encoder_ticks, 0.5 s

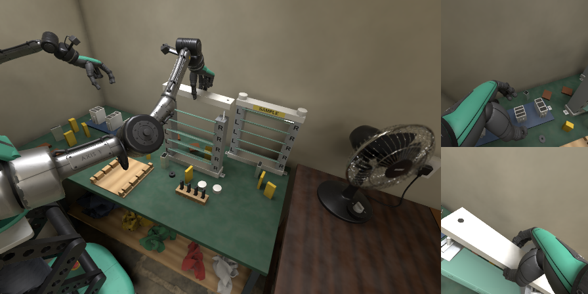R joints 90 10 -41 51 43 -84 9, 704 -97 362, 1 -1 -100, 96 28 0, 46, tips 16 16 124, 25 76 125, 7 77 125, -10 43 56, -22 42 51. L joints 48 79 -26 117 73 -67 63, 518 300 319, 15 -42 -90, -94 -34 0, 65, tips 15 -6 124, 24 -86 125, 6 -87 125, -10 -41 66, -22 -39 59. Torso joints 253. Base. Camera 121 -642 721, 65 45 -62, 63 -77 10
3073,2159,1584,2628,2539,1097,2150,46,16,16,124,25,76,125,7,77,125,-10,43,56,-22,42,51,2593,2949,1753,3381,2880,1291,2762,65,15,-6,124,24,-86,125,6,-87,125,-10,-41,66,-22,-39,59,253,0,0,2048

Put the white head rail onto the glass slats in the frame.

3047,2191,1575,2723,2527,1055,2177,31,20,56,111,21,55,120,6,56,119,-10,43,56,-21,41,51,2592,2951,1753,3381,2881,1293,2763,66,15,-6,124,24,-87,125,6,-88,125,-10,-41,66,-21,-39,59,253,0,0,2048
